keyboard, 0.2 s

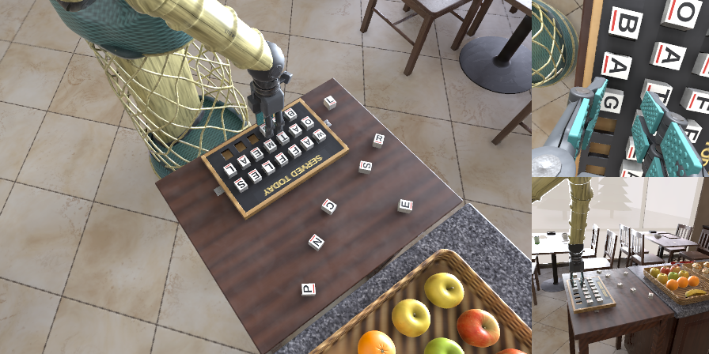R -28 832 602, 0 100 0, 50 0 -87, 40. Base. Camera 1768, -4 89 46, 100 4 0

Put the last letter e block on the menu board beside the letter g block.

> d33 r6 s23 e13
